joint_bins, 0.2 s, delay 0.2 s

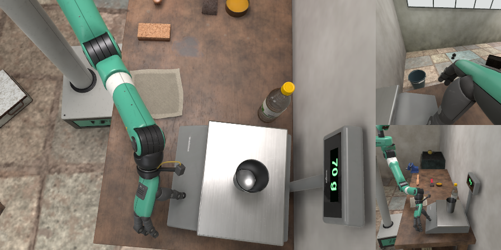R joints 65 41 73 -23 -73 74, 383 -772 88, 38 -32 -87, -64 -77 0, 112, tips 21 -8 153, 30 124 155, 5 125 154. Camera 456 -760 1057, 1 26 -97, 100 -5 -1

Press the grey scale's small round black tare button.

128 128 127 128 129 128 239 128 128 128 128 128 128 128 128 128
